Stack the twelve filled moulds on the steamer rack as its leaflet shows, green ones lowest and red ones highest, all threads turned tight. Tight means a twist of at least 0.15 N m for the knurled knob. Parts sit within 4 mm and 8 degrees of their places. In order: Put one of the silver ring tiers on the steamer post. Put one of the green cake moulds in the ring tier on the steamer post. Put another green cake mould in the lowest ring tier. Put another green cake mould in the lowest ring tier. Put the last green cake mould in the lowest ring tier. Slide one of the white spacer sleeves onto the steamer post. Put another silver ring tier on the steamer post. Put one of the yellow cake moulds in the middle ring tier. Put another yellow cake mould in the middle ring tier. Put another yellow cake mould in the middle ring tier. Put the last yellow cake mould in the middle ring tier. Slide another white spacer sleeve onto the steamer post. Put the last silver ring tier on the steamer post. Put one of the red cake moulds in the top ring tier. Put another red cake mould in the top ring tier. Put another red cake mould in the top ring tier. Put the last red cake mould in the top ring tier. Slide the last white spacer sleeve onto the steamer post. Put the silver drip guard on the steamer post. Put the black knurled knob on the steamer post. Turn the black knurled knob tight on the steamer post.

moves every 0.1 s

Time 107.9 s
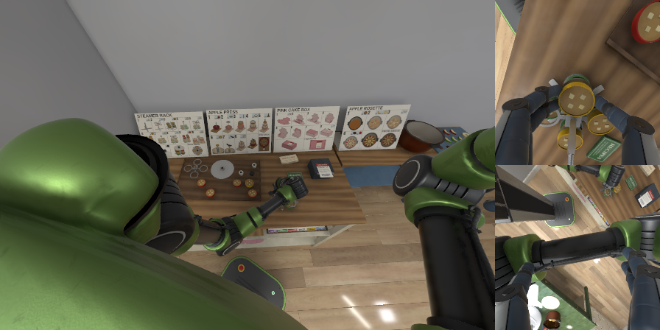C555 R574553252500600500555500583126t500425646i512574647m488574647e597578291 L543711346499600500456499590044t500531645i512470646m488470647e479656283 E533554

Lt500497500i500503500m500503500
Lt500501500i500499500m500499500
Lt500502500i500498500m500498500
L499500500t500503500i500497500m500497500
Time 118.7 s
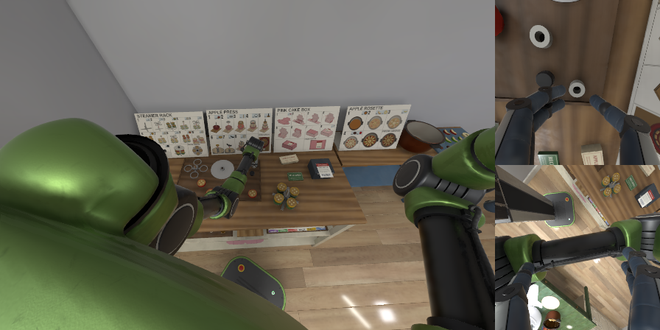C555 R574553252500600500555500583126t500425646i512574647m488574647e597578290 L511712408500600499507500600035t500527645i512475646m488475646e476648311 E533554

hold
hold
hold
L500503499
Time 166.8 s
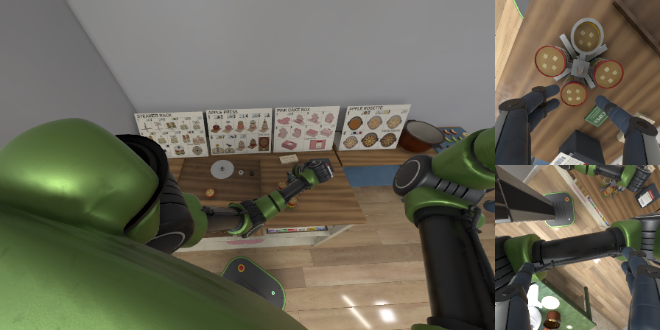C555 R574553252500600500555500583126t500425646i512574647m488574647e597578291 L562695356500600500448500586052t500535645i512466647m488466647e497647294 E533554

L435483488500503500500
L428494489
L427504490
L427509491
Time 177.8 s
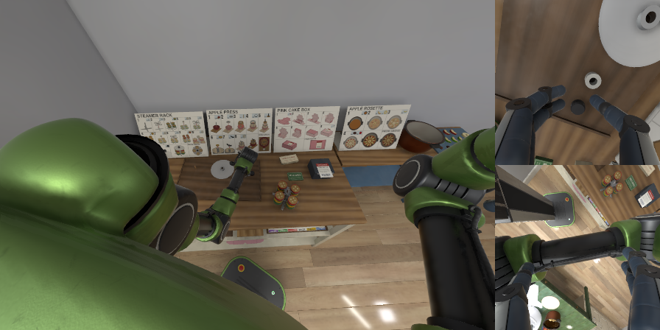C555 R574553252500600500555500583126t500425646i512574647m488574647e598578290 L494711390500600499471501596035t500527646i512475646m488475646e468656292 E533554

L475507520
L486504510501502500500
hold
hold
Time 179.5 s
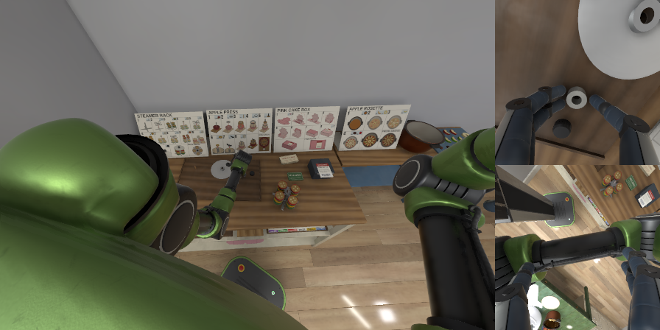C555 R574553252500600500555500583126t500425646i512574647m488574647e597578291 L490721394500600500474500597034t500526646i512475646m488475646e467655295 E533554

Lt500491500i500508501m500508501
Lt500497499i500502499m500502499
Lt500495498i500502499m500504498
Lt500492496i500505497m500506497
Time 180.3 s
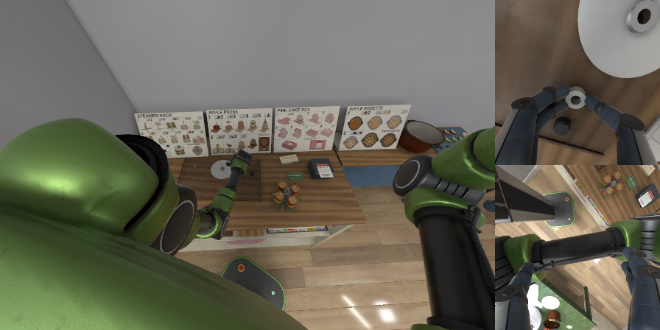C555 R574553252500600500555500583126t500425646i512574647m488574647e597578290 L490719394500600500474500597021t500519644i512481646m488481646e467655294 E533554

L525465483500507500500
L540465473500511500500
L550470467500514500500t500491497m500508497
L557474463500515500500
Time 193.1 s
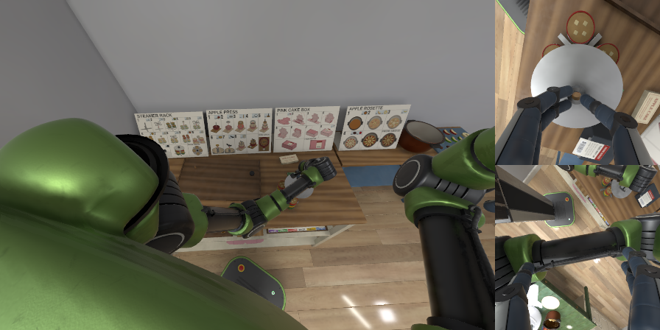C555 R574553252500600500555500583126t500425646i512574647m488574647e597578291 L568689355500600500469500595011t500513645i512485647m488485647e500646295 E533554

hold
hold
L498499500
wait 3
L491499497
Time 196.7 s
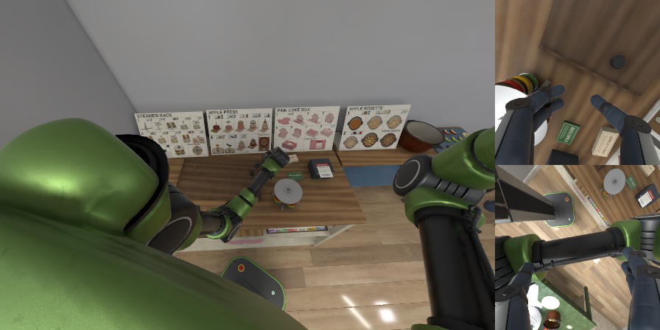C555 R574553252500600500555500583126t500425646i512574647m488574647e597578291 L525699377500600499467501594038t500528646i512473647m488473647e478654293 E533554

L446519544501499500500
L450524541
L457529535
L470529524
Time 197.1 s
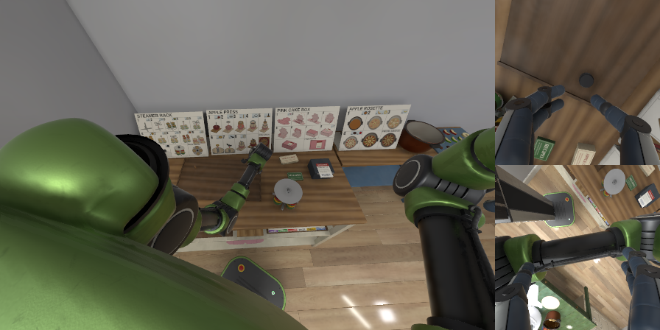C555 R574553252500600500555500583126t500425646i512574647m488574647e597578290 L510707391500600499466501594038t500528646i512473647m488473647e475653298 E533554

L483524513
L493515504
hold
L499502499
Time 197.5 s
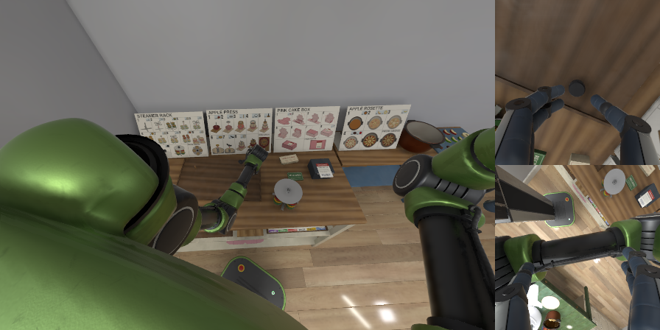C555 R574553252500600500555500583126t500425646i512574647m488574647e597578290 L507712393500600500466500594038t500528646i512473647m488473647e474653299 E533554

hold
hold
hold
L500504499
L500509499
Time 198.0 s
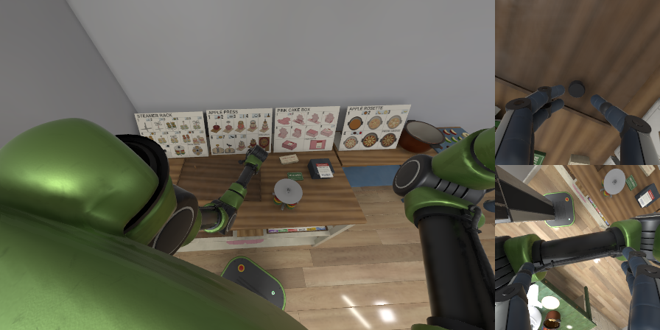C555 R574553252500600500555500583126t500425646i512574647m488574647e597578290 L507713393499600500466500594038t500528646i512473647m488473647e474653299 E533554

L501517499
L501522500500500499500
L500521499
L499516499
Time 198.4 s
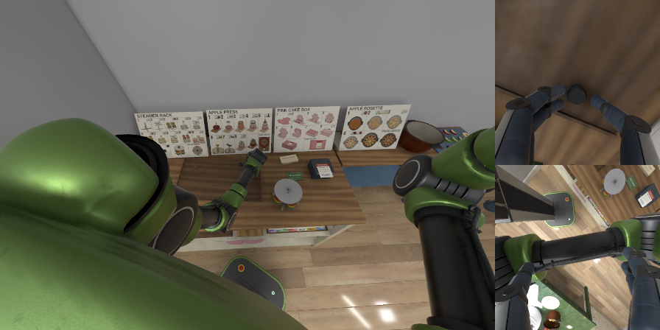C555 R574553252500600500555500583126t500425646i512574647m488574647e597578290 L507719393500600500466500594038t500528646i512473647m488473647e474653300 E533554

L499509499
hold
hold
Lt500495500i500505500m500504500
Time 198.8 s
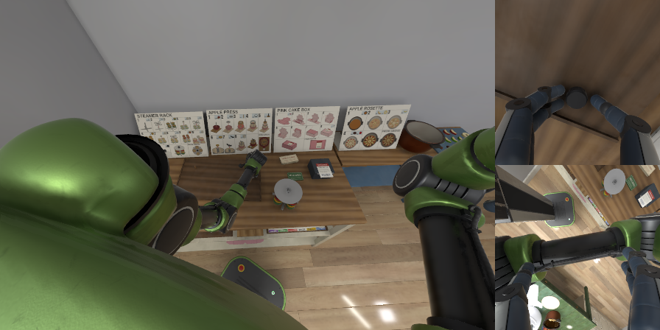C555 R574553252500600500555500583126t500425646i512574647m488574647e597578290 L507721393500600500466500594038t500528646i512473647m488473647e474653300 E533554

Lt500488500i500512500m500512500
Lt500488500i500512500m500512500
Lt500497499i500503499m500503499
Lt500494497i500504498m500504498
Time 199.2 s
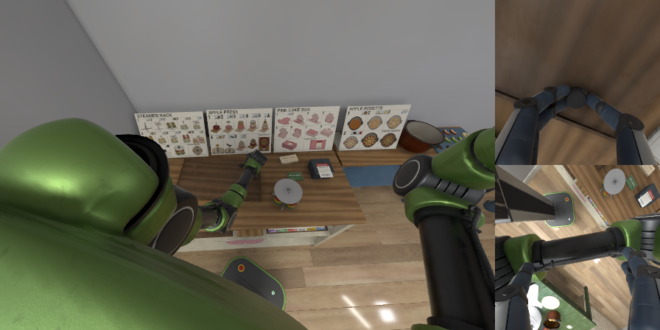C555 R574553252500600500555500583126t500425646i512574647m488574647e597578290 L507721393500600500466500594025t500522646i512480647m488479647e474653300 E533554

Lt500490496i500506497m500507497
Lt500490496i500507497
Lt500490496i500508497m500509497
Lt500490497
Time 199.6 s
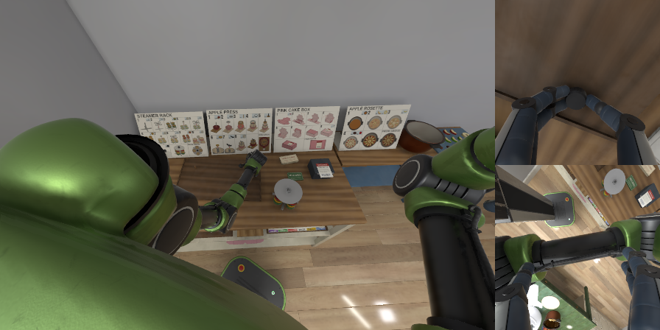C555 R574553252500600500555500583126t500425646i512574647m488574647e597578290 L507721393500600500466500594022t500519644i512481646m488479646e474653300 E533554

Lt500491497
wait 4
L501499499
hold
hold
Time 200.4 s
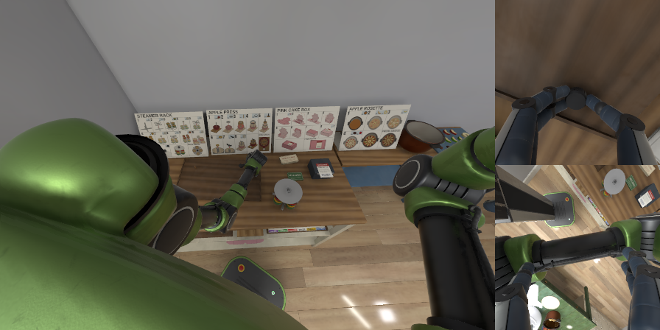C555 R574553252500600500555500583126t500425646i512574647m488574647e597578290 L507721393500600500466500594022t500519645i512481646m488480646e474653300 E533554

hold
hold
R500496499e500498500 L499495499e501495502
R500489499e500491500 L499488499e501488502
R499480498e500482500 L499479499e501480502
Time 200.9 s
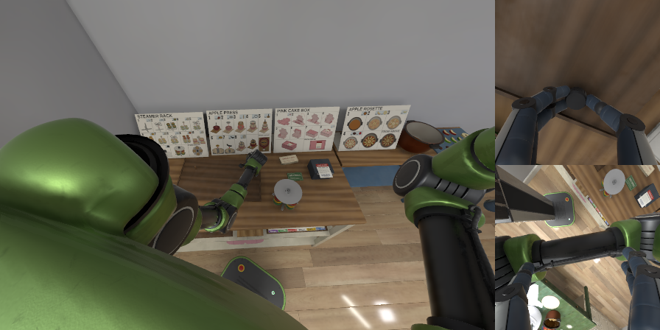C555 R574553252500600500555500583126t500425646i512574647m488574647e597579290 L507721393500600500466500594022t500519645i512481646m488480646e474654300 E533554

R499471498e500473500 L500471499e501475501
R499467498e501469500 L500467499e501473501
R499469498e501471500 L500468499e501472501
R500470498e500472500 L500469499e501472502
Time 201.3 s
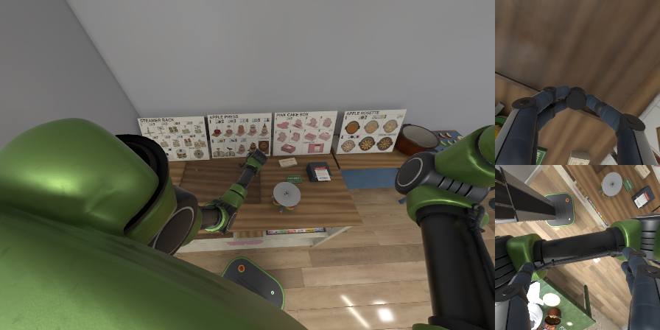C555 R574551252500600500555500583126t500425646i512574647m488574647e597577291 L507720393500600500466500594022t500519645i512481646m488480646e474654300 E533554

R500472499e500474500 L500471499e501472502
R500473499e500475500 L500473499e501472502
R499473499e500475500 L499472499e501472502
R499473498e500475500 L499472499e501472502
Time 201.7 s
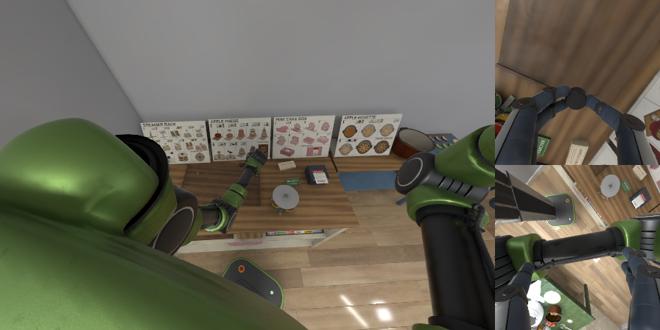C555 R574551252500600500555500583126t500425646i512574647m488574647e597577291 L507720393500600500466500594022t500519645i512481646m488480646e474654300 E533554

R499473498e500475500 L499472499e501472502
R499476498e500479499 L500476499e501472502
R500483498e500486499 L500483499e502475503
hold
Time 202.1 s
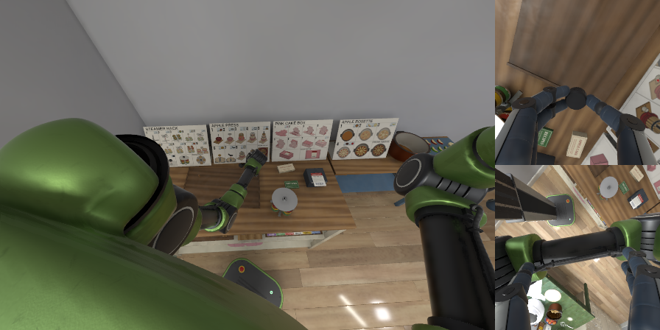C555 R574552252500600500555500583126t500425646i512574647m488574647e597578291 L507721393500600500466500594022t500519645i512481646m488480646e474654300 E533554

hold
hold
hold
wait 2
L505498494500497500500
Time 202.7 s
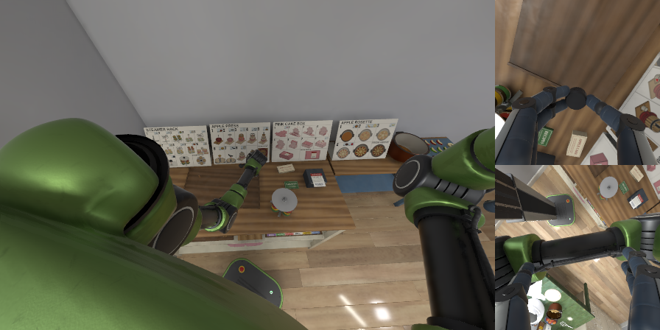C555 R574553252500600500555500583126t500425646i512574647m488574647e597578290 L507721393500600500466500594022t500519645i512481646m488480646e474653300 E533554

L512497487500492500500
L525496476500484500500
L537495466500477500500
L547494458500471501500
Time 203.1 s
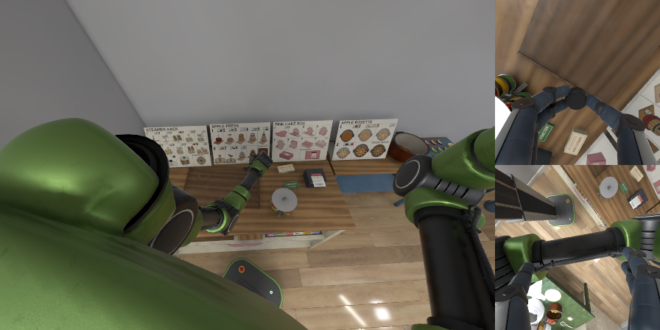C555 R574553252500600500555500583126t500425646i512574647m488574647e598578290 L514721387501600500453500588022t500519645i512481646m488480646e477653298 E533554

L552492453500467501500
L554492451500466501500
L555492450500466500500
L555492450499466500500
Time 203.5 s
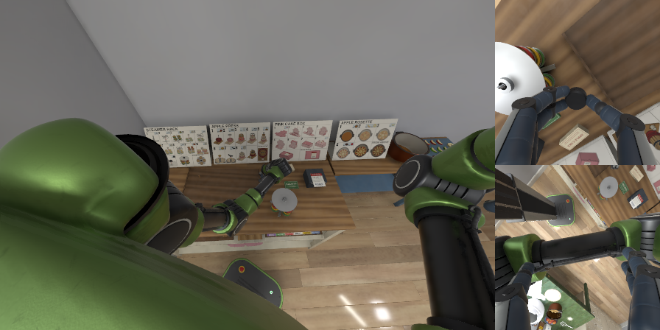C555 R574553252500600500555500583126t500425646i512574647m488574647e597578290 L531719372500600501424500565022t500519645i512481646m488480646e485651297 E533554

L555492451499466500500
L553494452499467500500
L549496455499469500500t500492498i500508498m500510497
L537503465499477500500
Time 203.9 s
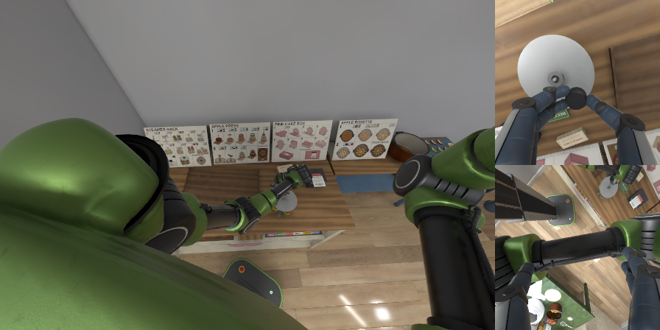C555 R574553252500600500555500583126t500425646i512574647m488574647e597578290 L548717357500600501406500534022t500520645i512481646m488480646e496647298 E533554

L523508477499485500500
L511508488
hold
hold
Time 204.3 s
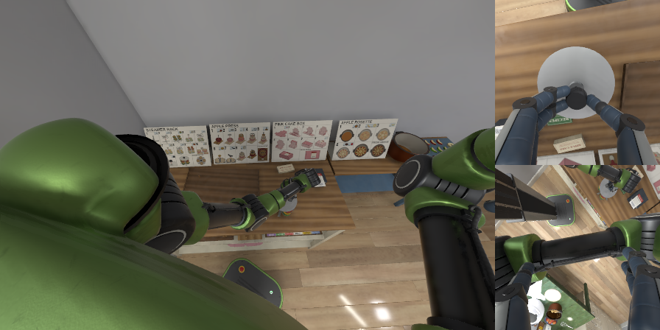C555 R574553252500600500555500583126t500425646i512574647m488574647e597578290 L554719351500600501402499521022t500520645i512481646m488480646e501644299 E533554

hold
L499500500499500500500
hold
hold
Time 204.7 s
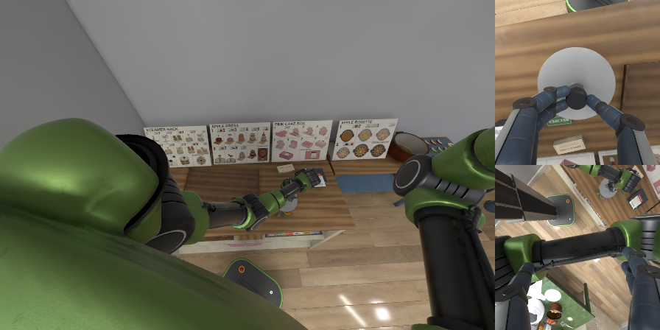C555 R574553252500600500555500583126t500425646i512574647m488574647e597578290 L554720351500600500402500521022t500520645i512481646m488480646e502643300 E533554

L499499499
L499501499501500498500
L499506500503500495500
L498510500503500494500
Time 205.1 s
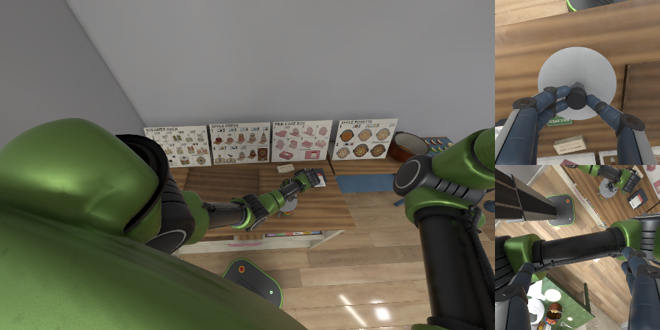C555 R574553252500600500555500583126t500425646i512574647m488574647e597578290 L554720351501600501402501521022t500520645i512481646m488480646e501644299 E533554

L498511500
L499509500502499497500
L499508499
L499507499501507500500
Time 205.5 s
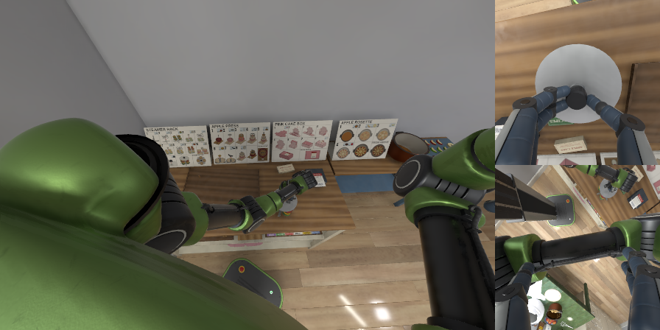C555 R574553252500600500555500583126t500425646i512574647m488574647e597578290 L554724351505600503402505520022t500520645i512481646m488480646e500645298 E533554

L499504500501519501500
L499502500501535502500
L499500500501550502500
L500500500502560503500
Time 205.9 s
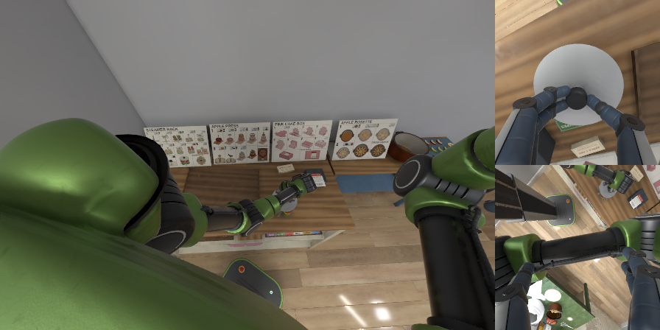C555 R574553252500600500555500583126t500425646i512574647m488574647e597578291 L554725351505600502413503549022t500520645i512481646m488481646e497647295 E533554

L500500500502566503500
L500500501502568503500
L500500501502569502500
R499500499 L500500500502569502500
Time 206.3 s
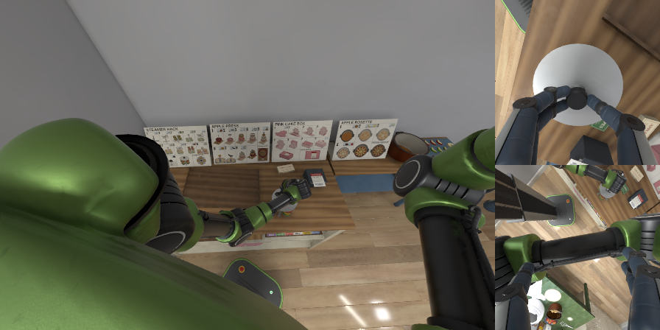C555 R574553252500600500555500583126t500425646i512574647m488574647e597578291 L555725352502600499469501595022t500521645i512482646m488481646e488653289 E533554

L500500500502569501500t500490497m500508498
L500499500502564501500
L500499500502556500500
L500499500502541499500
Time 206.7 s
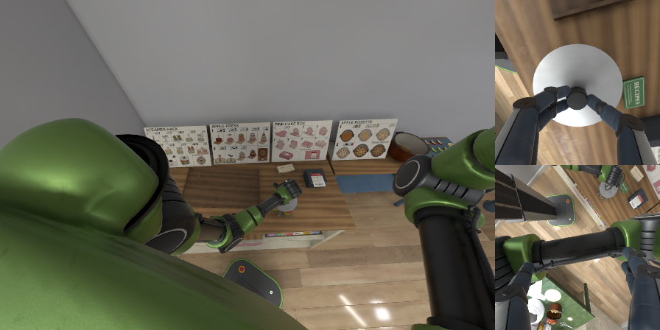C555 R574553252500600500555500583126t500425646i512574647m488574647e597578291 L555725351499600499540501592022t500521645i512482646m488481646e479656285 E533554

L500499500501524499500
hold
hold
hold
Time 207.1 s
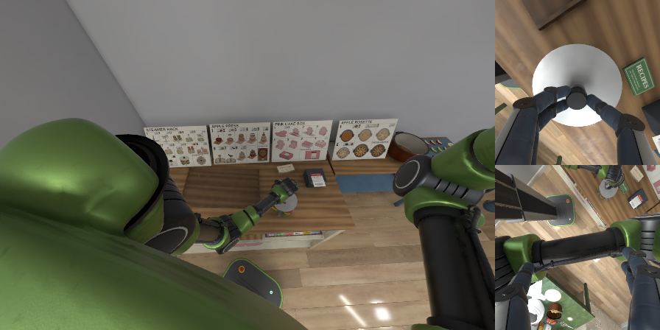C555 R574553252500600500555500583126t500425646i512574647m488574647e597578291 L555725352500600499558501581022t500521645i512482646m488481646e478656285 E533554

L500499500
Lt500492498i500505499m500506498
Lt500497499i500502499m500502499
Lt500501500i500499500m500499500
Lt500502500i500498500m500498500
Lt500504500i500497500m500497500
Lt500504500i500497500m500497500
Li500497500m500497500
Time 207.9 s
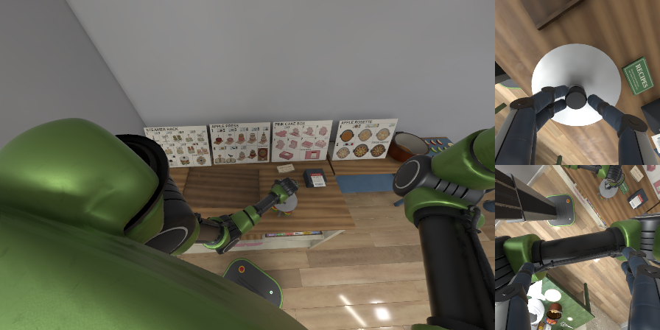C555 R574553252500600500555500583126t500425646i512574647m488574647e597578291 L555725352500600500558500581030t500524646i512478646m488477646e477656285 E533554

hold
L499500499500498500500i500498500
L499500499500487500500
L498500499500472500500t500501500
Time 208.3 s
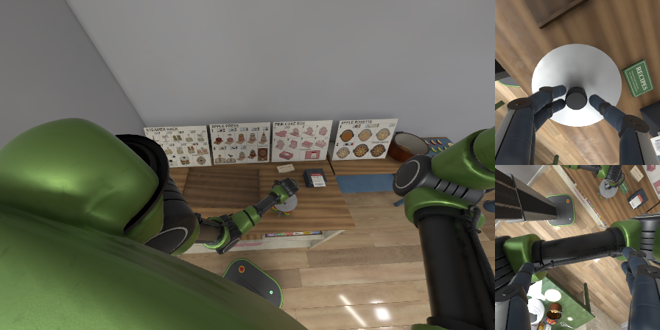C555 R574553252500600500555500583126t500425646i512574647m488574647e597578291 L555725352500600499552501585034t500526646i512475646m488475646e478656285 E533554

L499499499500453500500i500499500
L499500499501440500500
L499499501501431501500
L499499501501427501500
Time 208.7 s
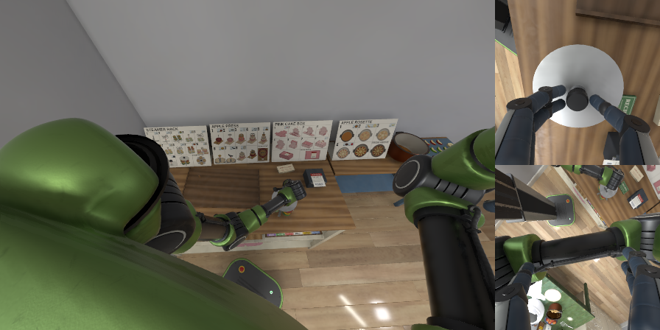C555 R574553252500600500555500583126t500425646i512574647m488574647e597578291 L555725352501600499489501599035t500527646i512475647m488475646e484654287 E533554

L499498501501426501500
L499498500501426501500
L498498499501426502500m500499500
L498498499500426502500
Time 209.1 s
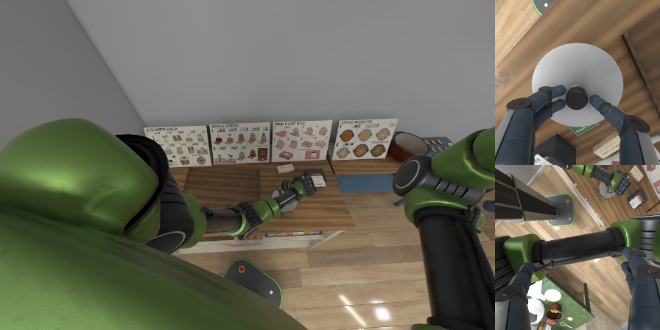C555 R574553252500600500555500583126t500425646i512574647m488574647e597578291 L555725352501600501420500559035t500527646i512475647m488475646e496648294 E533554

L498498499499426502500
L498498498499426501500
L498498498499426501500
L498498498499425501500
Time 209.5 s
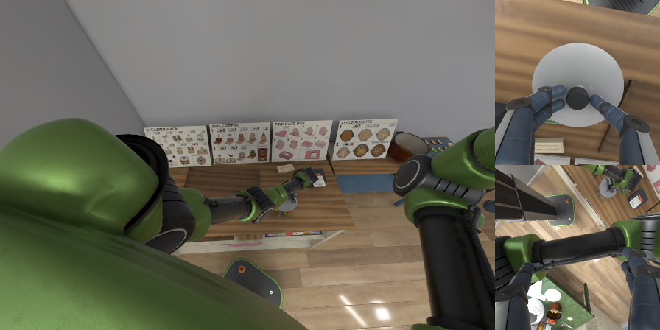C555 R574553252500600500555500583126t500425646i512574647m488574647e597578290 L555725351500600501402500481035t500527646i512475647m488474646e506638305 E533554

L498498498498425500500
L498498498498425500500
L498498498498426499500
L499498498498426499500
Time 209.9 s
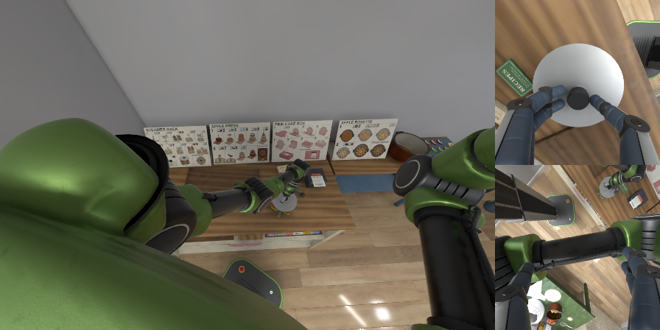C555 R574553252500600500555500583126t500425646i512574647m488574647e597578290 L555725351499600501448501415035t500527646i512475647m488474646e506635312 E533554

L499498498499426499500
L500498498499426499500
L500499498499426499500
L500499498499425498500
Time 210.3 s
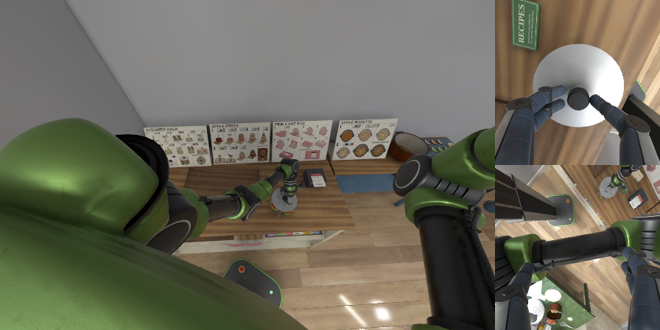C555 R574553252500600500555500583126t500425646i512574647m488574647e597578290 L555725351499600501517501402035t500527646i512475647m488474646e495643308 E533554

L500499498499425498500
L500498499499427498500
L501498499500435498500
L501498499500446498500t500495500i500504500m500504500
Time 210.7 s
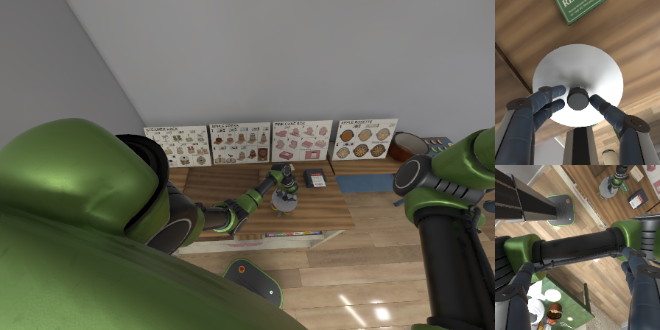C555 R574553252500600500555500583126t500425646i512574647m488574647e597578290 L555725351499600499583501445035t500527646i512475647m488474646e484651298 E533554

L501499499501465498500t500488500i500511500m500512500
L500499499501481498500t500497499i500502500m500502500
L500499500501493499500t500492497i500505498m500505498
Lt500485493i500510496m500509496
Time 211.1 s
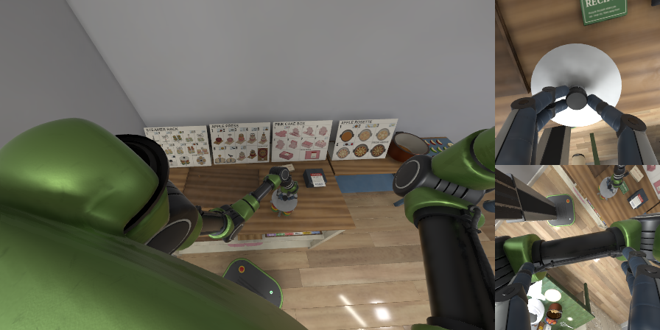C555 R574553252500600500555500583126t500425646i512574647m488574647e597578291 L555725351500600499596500473024t500521645i512480646m488480646e480654294 E533554

Lt500480492i500514495m500513495
L499499500500502500500t500482492
L499498500500514500500t500481493i500515495m500514496
L499498500500529500500
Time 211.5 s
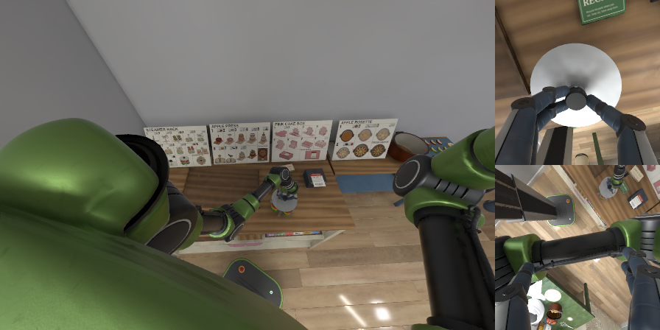C555 R574553252500600500555500583126t500425646i512574647m488574647e597578291 L555725351500600499594500466022t500520644i512480646m488482645e481653294 E533554

L499498500500547500500i500516495
L498499500500561499500
L499499500500569499500
L499499500500573499500
